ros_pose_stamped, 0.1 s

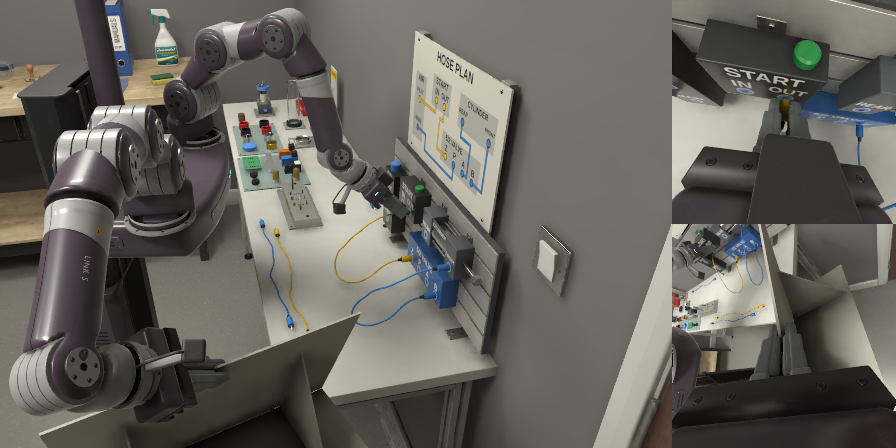R 221 -589 309, 49 61 -62, 37 -79 -49, 7. L 546 56 185, 70 14 -70, 20 -98 0, 13. Base. Camera 367 -1121 847, 2 86 -51, 100 -2 0
right_pose: {position: {x: 0.2214, y: -0.5891, z: 0.3093}, orientation: {x: -0.895, y: -0.098, z: -0.307, w: 0.308}}
right_gripper: {position: 0.0070}
left_pose: {position: {x: 0.5464, y: 0.0558, z: 0.1854}, orientation: {x: -0.916, y: -0.093, z: -0.388, w: 0.039}}
left_gripper: {position: 0.0127}
base: {forward: 0.0000, left: 0.0000, turn_left: 0.000}

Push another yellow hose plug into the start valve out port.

right_pose: {position: {x: 0.2216, y: -0.5885, z: 0.3101}, orientation: {x: -0.895, y: -0.097, z: -0.306, w: 0.310}}
right_gripper: {position: 0.0004}
left_pose: {position: {x: 0.5599, y: 0.0598, z: 0.1874}, orientation: {x: -0.913, y: -0.095, z: -0.395, w: 0.040}}
left_gripper: {position: 0.0000}
base: {forward: 0.0001, left: 0.0001, turn_left: 0.000}
